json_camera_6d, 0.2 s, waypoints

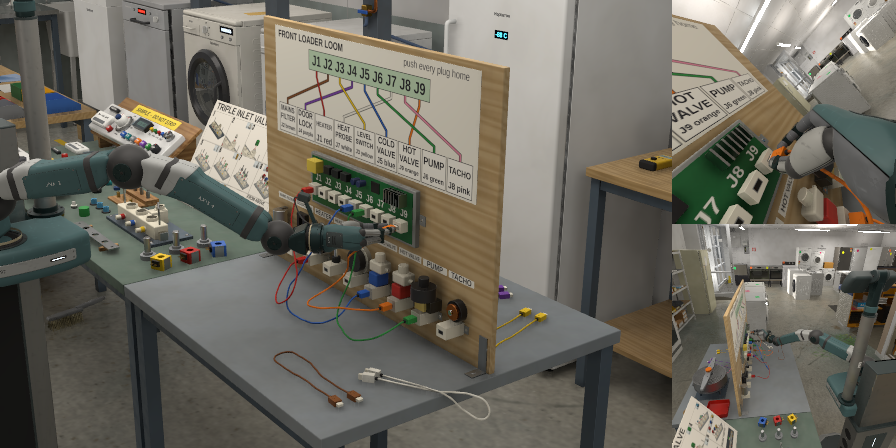R 109 10 2207, 88 -16 45, 47 24 -85, 4, tips 15 34 124, 15 61 125, 7 45 62. Base. Camera 995, -1 -94 -33
{"arm": {"position": [0.109, 0.010, 2.207], "rotation": [-0.026, -0.957, -0.288, 0.475, 0.242, -0.846], "gripper": 0.004, "thumb": [0.015, 0.034, 0.124], "index": [0.015, 0.061, 0.125], "middle": [0.007, 0.045, 0.062]}, "base": [0.000, 0.000, 0.000]}

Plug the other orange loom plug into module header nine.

{"arm": {"position": [0.111, 0.009, 2.208], "rotation": [-0.055, -0.950, -0.308, 0.473, 0.247, -0.846], "gripper": 0.000, "thumb": [0.018, 0.048, 0.119], "index": [0.018, 0.045, 0.120], "middle": [0.007, 0.045, 0.062]}, "base": [0.000, 0.000, 0.000]}
